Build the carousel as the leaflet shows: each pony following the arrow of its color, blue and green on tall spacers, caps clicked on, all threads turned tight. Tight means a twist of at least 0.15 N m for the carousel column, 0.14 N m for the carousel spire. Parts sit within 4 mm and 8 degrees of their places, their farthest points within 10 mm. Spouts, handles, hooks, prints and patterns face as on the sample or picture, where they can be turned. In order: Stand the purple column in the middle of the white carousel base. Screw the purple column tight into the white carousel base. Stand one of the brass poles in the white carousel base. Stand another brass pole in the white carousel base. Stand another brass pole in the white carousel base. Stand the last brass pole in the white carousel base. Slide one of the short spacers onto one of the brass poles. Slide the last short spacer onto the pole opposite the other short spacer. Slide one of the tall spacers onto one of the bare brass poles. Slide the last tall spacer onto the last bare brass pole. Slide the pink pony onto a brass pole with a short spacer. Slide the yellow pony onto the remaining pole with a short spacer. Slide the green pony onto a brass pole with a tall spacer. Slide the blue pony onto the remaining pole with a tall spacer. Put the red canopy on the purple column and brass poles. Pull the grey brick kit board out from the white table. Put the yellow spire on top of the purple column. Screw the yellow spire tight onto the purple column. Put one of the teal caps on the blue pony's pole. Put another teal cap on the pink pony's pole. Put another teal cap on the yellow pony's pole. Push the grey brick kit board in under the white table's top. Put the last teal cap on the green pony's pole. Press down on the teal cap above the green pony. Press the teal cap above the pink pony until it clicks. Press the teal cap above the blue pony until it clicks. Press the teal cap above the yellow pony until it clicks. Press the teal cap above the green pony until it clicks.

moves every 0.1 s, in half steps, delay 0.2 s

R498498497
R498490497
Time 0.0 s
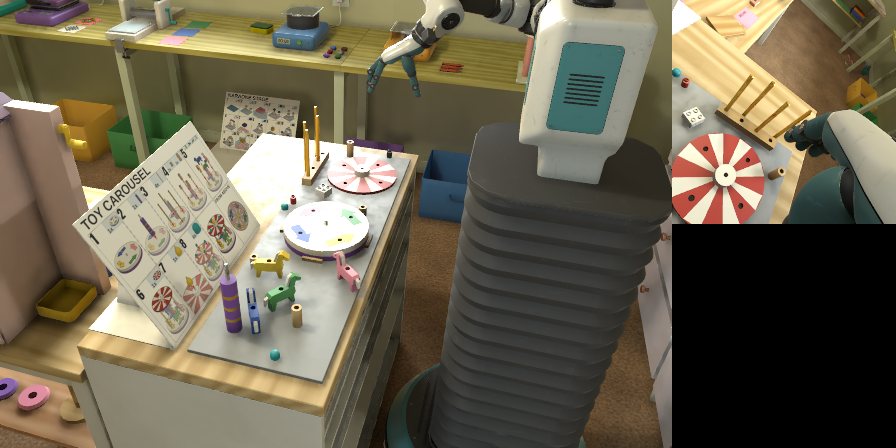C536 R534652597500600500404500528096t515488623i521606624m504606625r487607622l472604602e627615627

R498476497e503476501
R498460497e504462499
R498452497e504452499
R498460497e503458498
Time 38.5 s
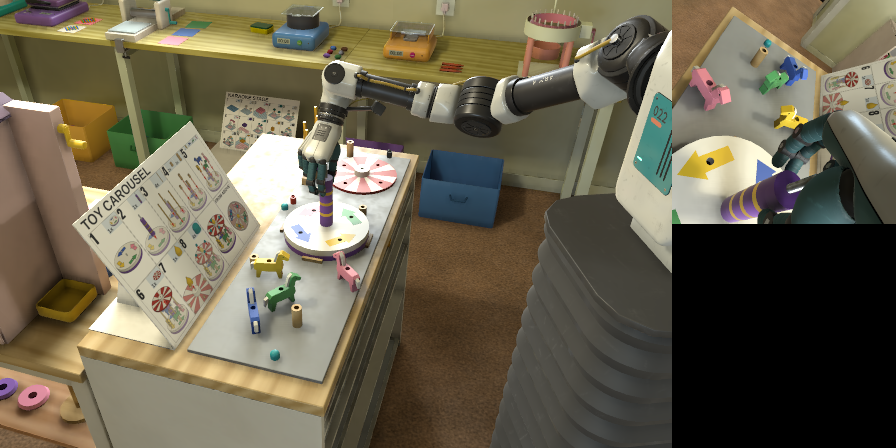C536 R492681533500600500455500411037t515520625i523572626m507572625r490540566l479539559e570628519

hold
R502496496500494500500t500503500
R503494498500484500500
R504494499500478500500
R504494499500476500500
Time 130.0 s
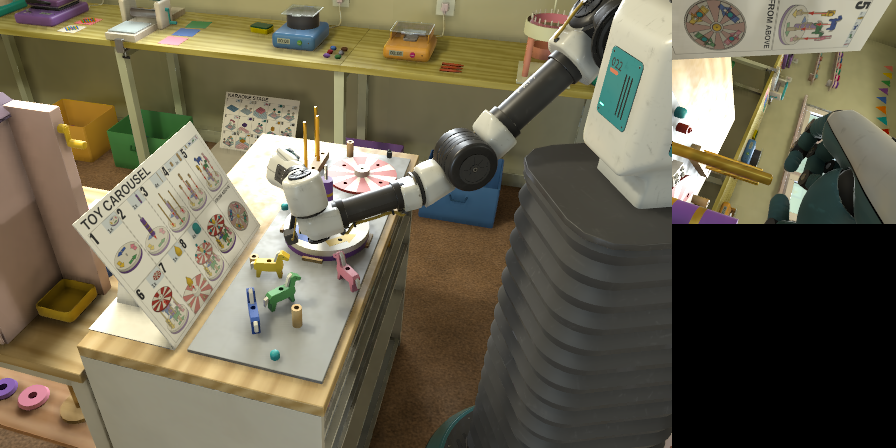C536 R479671529539538584411493545014t518527609i517568611m506544574r490540566l478539559e559642491

Rt499468508i500529505
Rt498479501
Rt498490499i501508499
Rt498496499
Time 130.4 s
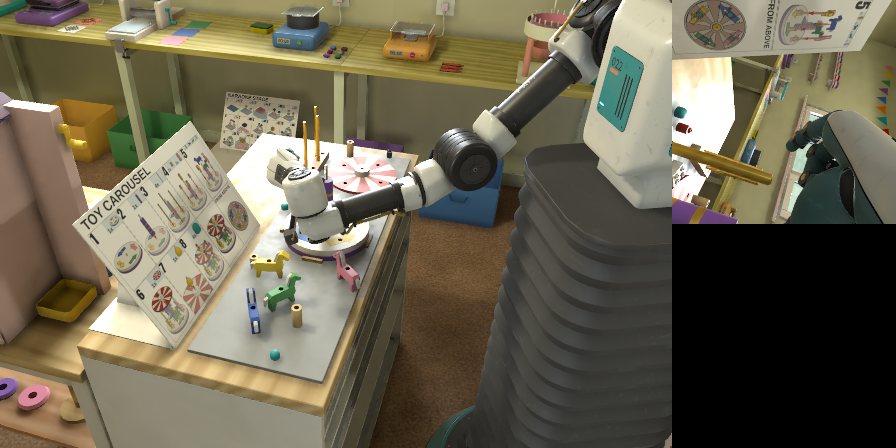C536 R479671529539538584411493545066t517492624i515603624m506544574r490540566l478539559e559642491

Ri500501500
R503492505498498501500t500511501i500491501
R502482518492498503500t500516501i500488501
R503474534486496504500t500515501i500486501
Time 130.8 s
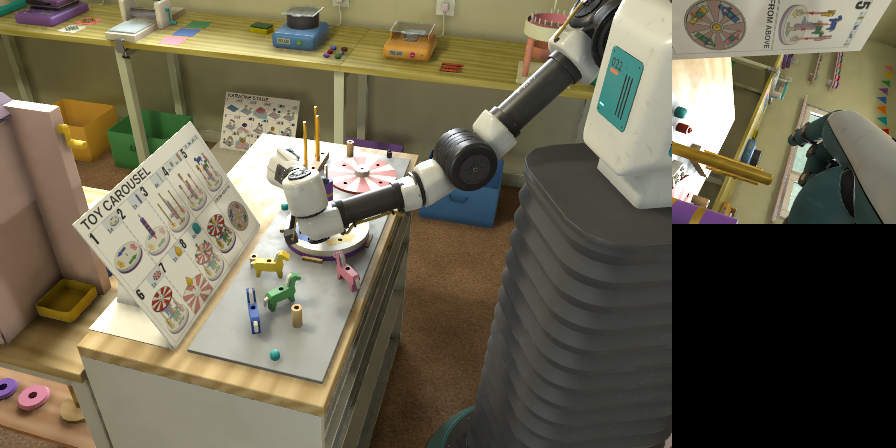C536 R479671529539539584411493544068t515491624i515603625m506544574r490540566l478539559e559642491

R503468544480494506500t500512500i500487500
R504470553477492506500t500513500i500487500
R503470558476492507500t500513500i500488500
R502476564474492508500t500511500i500488500
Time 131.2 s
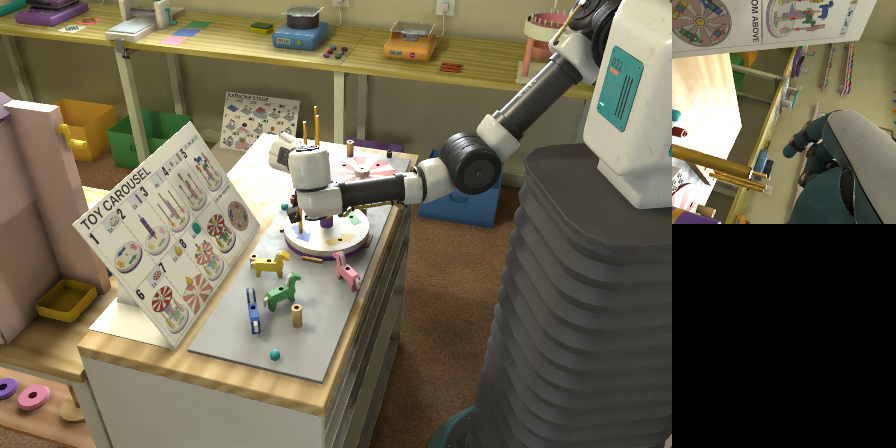C536 R479667538534551579409496542040t515509625i516584625m506544574r490540566l478539559e563647496

R503482565471492507500t500509500i500488500
R503488565471490507500t500509500i500489500
R503490565472490509500t500508500i500495500
R503492565472492509500t500503500i500497500
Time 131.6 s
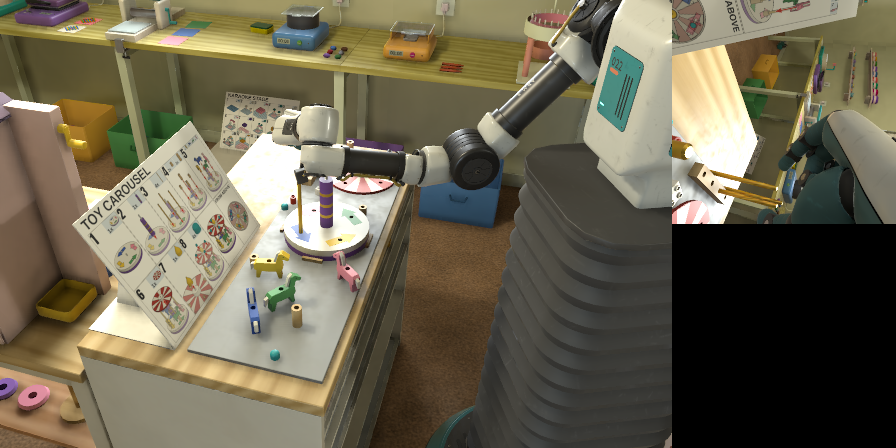C536 R478664552526568569407499536020t515522625i516570625m506544574r490540566l478539559e565650508

R503492565472492509500i500498500
R503494565471492507500t500504499i500493499m500500498r500501499l500501499
R502494568471490507500t500503499i500498499m499500500r500501500l500501500
R501492567471490507500t500501500i500501500r500500501
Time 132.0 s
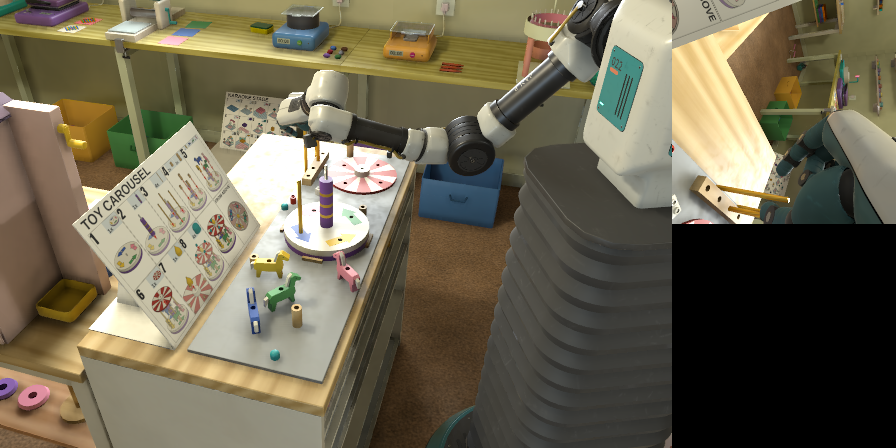C536 R478664565518582555405500530013t515526624i516565625m506544574r490540565l478539559e567650524

R503494565472490509500m500500501l501500501
R503494565472492509500i499502501
R503494565471492507500i499501500
R504494567471490507500
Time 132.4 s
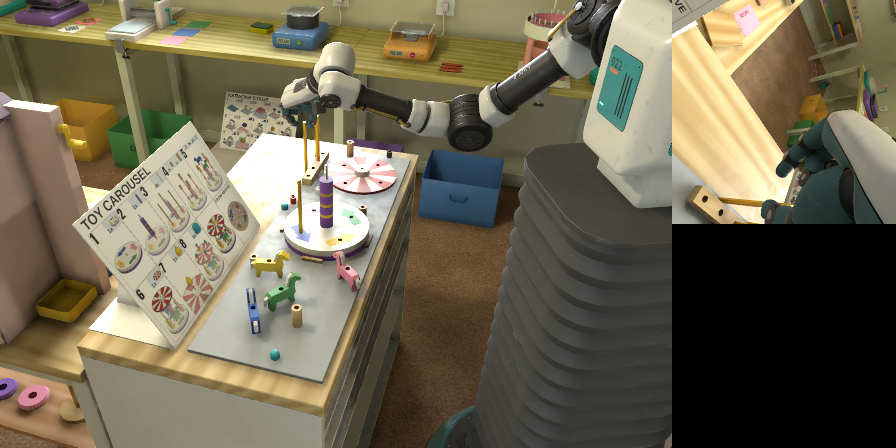C536 R478664579509592539403500524013t515527624i516566625m506544574r490540566l479539559e571645544

R503496565471490510500
R503496565471492510500
R502498564471492507500
R501502559474492508500
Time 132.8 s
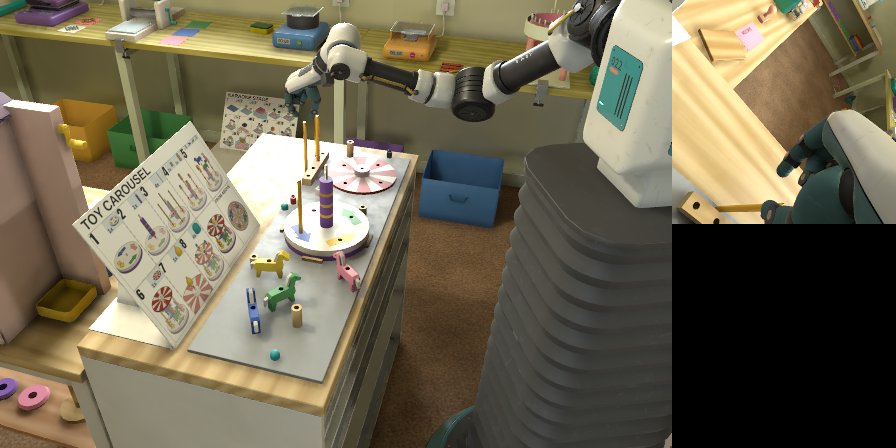C536 R478664593502598519402499517013t515527624i515566625m506544574r490540566l479539559e576635561

R502508549478492507500
R502514539483494507500
R503524522
R503524508496500501500
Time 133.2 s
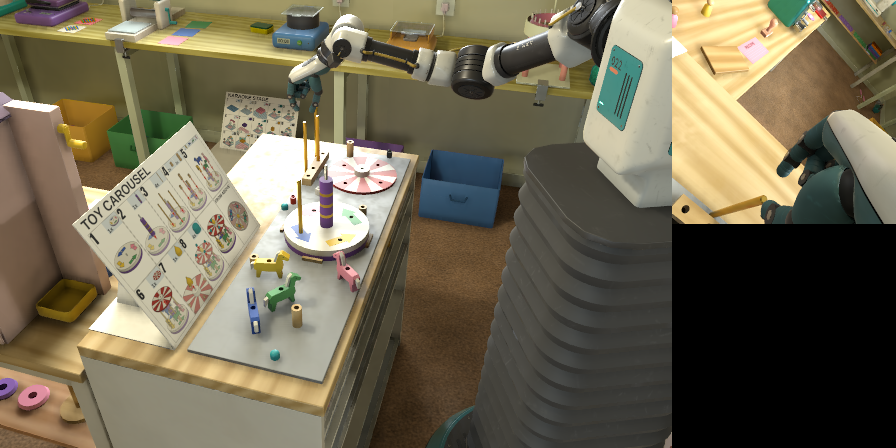C536 R478666604497600502401497512013t515527624i515566625m506544574r490540566l479539559e576628567

hold
hold
hold
R503498498
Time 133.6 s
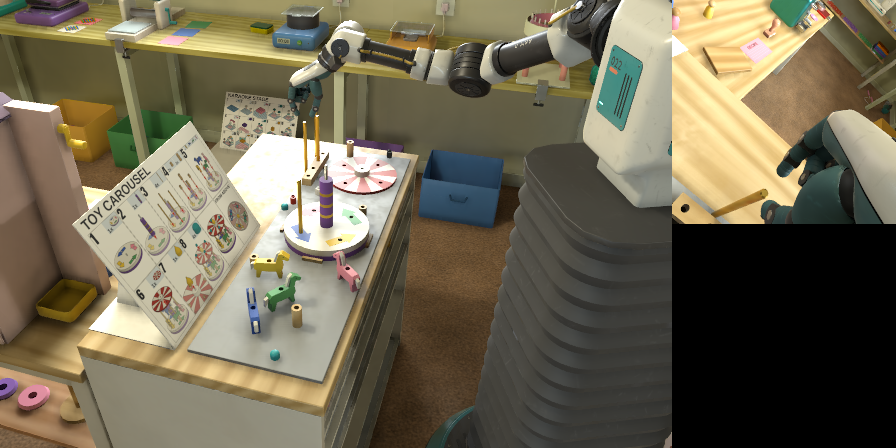C536 R478670605497600500401497512013t515527624i515566625m506544574r490540566l479539559e575628566

hold
hold
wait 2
R504494495
hold
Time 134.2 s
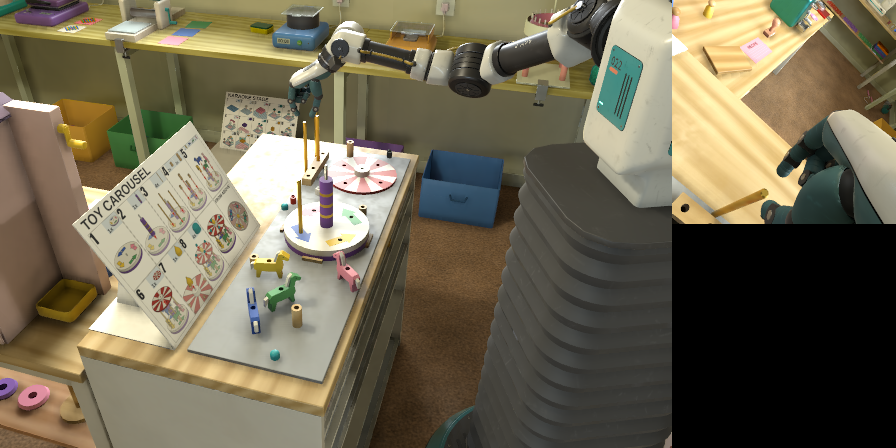C536 R478670605497600500401497512013t515527624i515566625m506544574r490540566l479539559e575628566

hold
hold
R502514499
R502534499
R502544496
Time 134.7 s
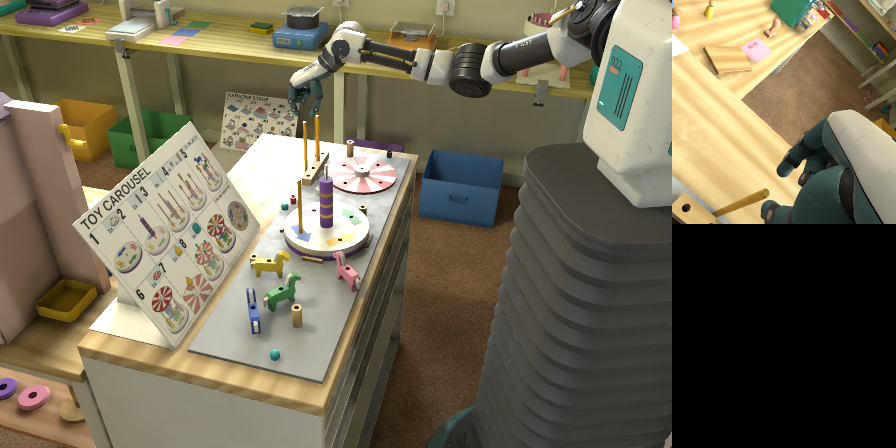C536 R478670605497600500401497512013t515527624i515566625m506544574r490540566l479539559e575628566

R502538496
R502522496
R503506498
hold
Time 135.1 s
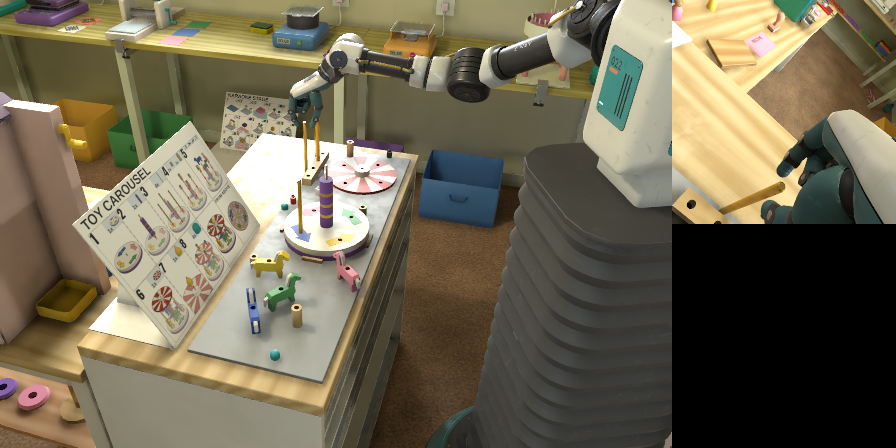C536 R478679605497600500401497512013t515527624i515566625m506544574r490540566l479539559e574630563

hold
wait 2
Rt500506500i500496500
hold
Ri500496500
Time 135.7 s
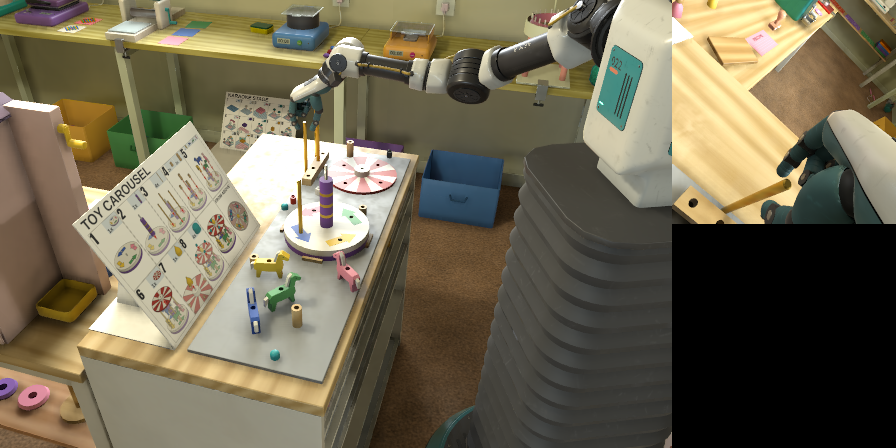C536 R478680605497600500401497512012t515528624i515566625m506544574r490540566l479539559e574630563

Rt500505500i501495500
Rt500504500
Rt500504500i501495500
Rt499505500i500496500
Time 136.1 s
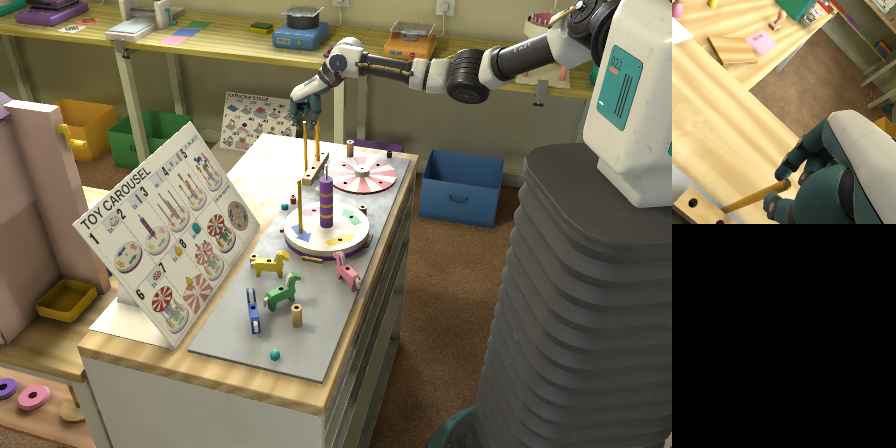C536 R478680605497600500401497512002t515535625i516560625m506544574r490540566l479539559e574630563

Ri500495500
Rt500504499i500497499r500500499
Rt501507497i501493497m500500497r500500497l500500498
hold
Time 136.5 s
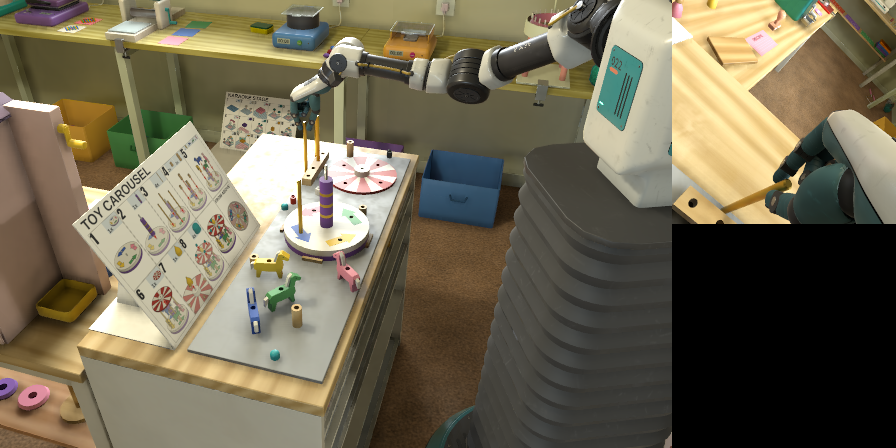C536 R478680605497600500401497512000t515537625i516558626m506544574r490540566l479539559e574630564

Rt501510497i501491497m500500497r500500497l500500497
Rm500500497r500500497
Rm500500497r500500497l501501498
Rm500500497r500500497l501501498
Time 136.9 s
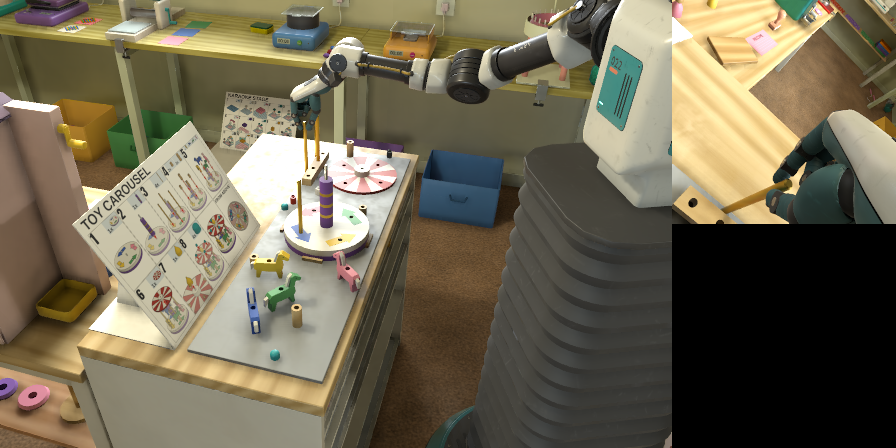C536 R478680605497600500401497512000t515538624i516557625m506544571r490540563l479539556e574630563

R502482496
R502460496i502491497m500500497r500500497l500500498
R504446485
R508448458m500500497r500501498l500500498
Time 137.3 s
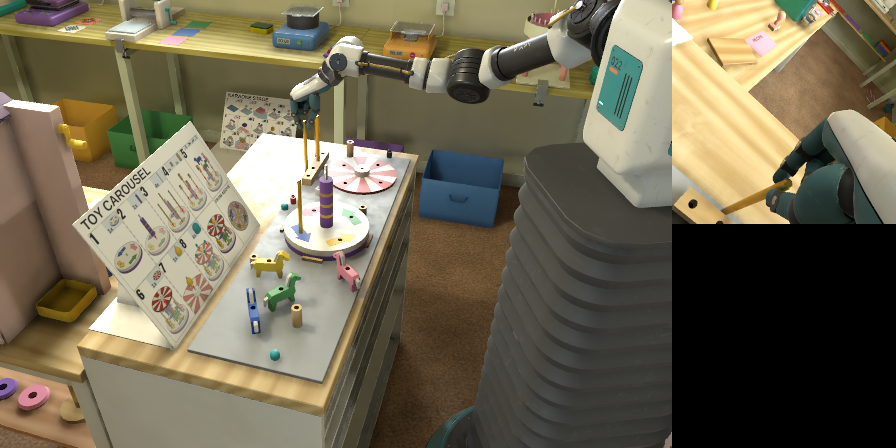C536 R477676605497600500401497512000t515538624i516557625m507544568r491540560l479540554e574629564

R514460428501500502500
R517476400t502509497i501490497m500501498l500501499
R518486387m500501498r499501499l500501499
R516490383
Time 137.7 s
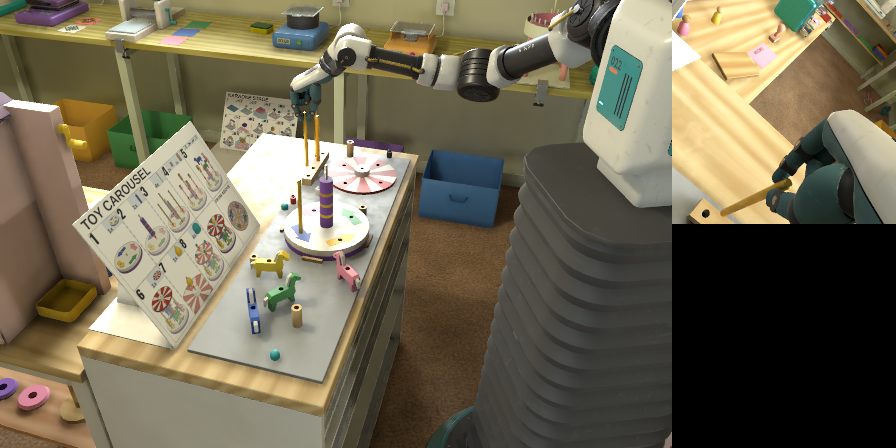C536 R479669592496600501401496512000t515538624i517557626m507544565r491541558l479540552e582633567

R516492383500498500500t502510497r499501499l500501499
R516492383
R515492386501500502500
R516492391r500502499
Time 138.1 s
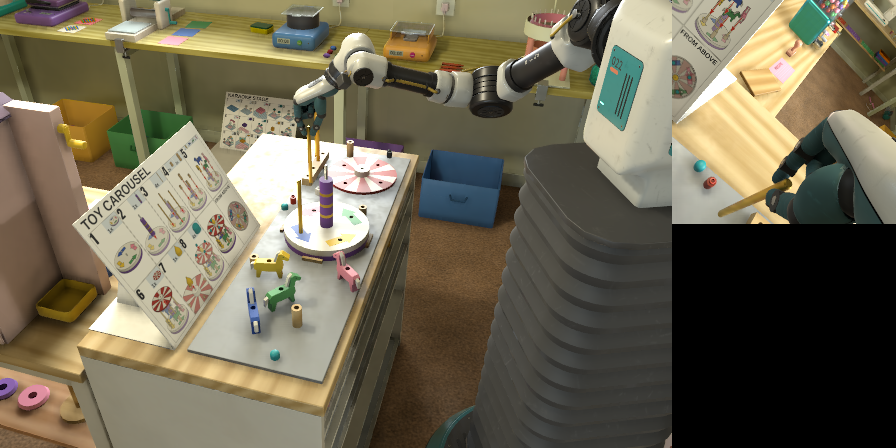C536 R483668568495600502401495512000t515538624i516557626m507545563r490542557l478542551e586642561

R514500409
R507514442
R503520472
R503512491
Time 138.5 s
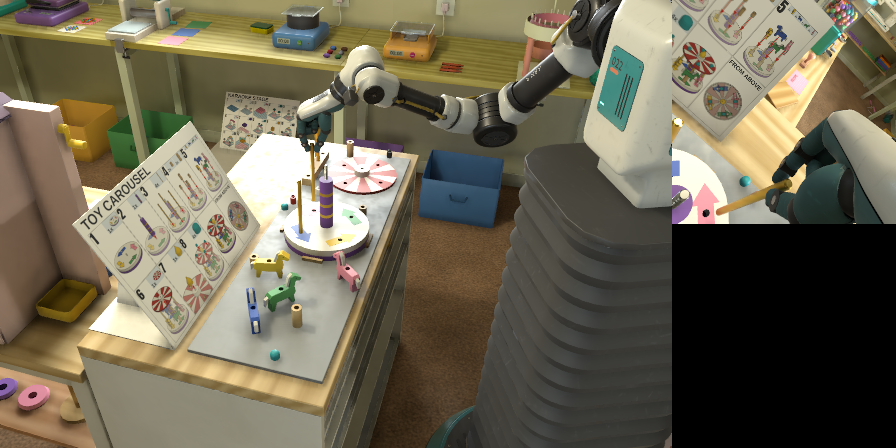C536 R485668549495600502401494512000t515538624i516557626m507545563r490543556l478542551e586651547

hold
R502496499
hold
hold
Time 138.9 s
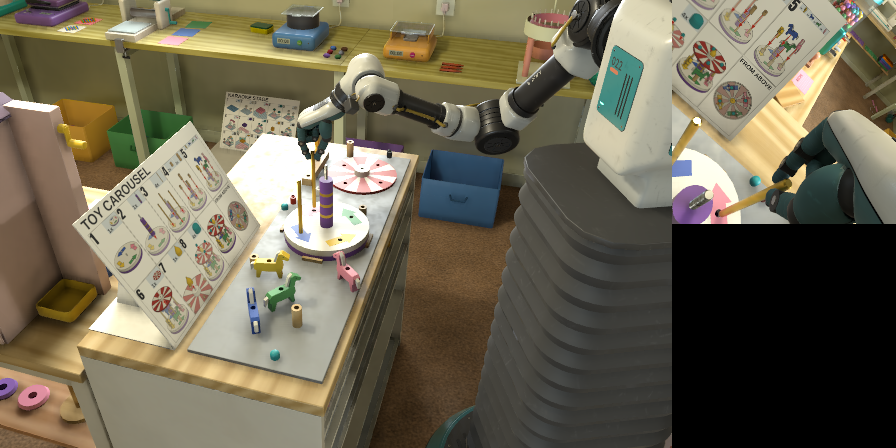C536 R485670549495600502401495512000t515538624i516557626m507545563r490543556l478542551e586652546

R501498497
R498500497
R498502497
hold
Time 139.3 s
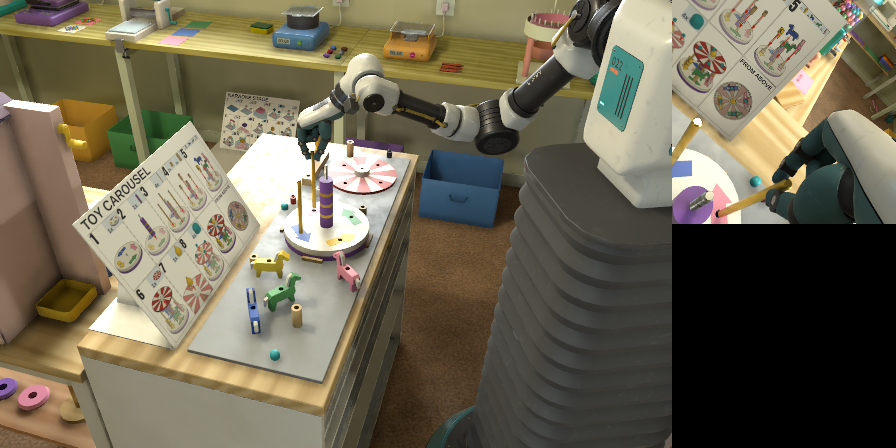C536 R485671548495600502401495512000t515538624i516557626m507545563r490543556l478542551e586652545

R501500497
hold
hold
hold
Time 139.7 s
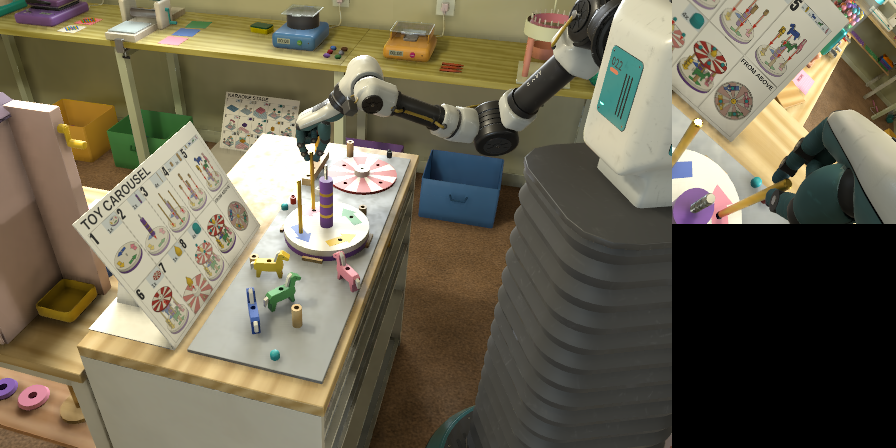C536 R484671548495600502401495512000t515538624i516557626m507545563r490543556l478542551e586652545

hold
R503500498
R503502498
R502502499
R502502499
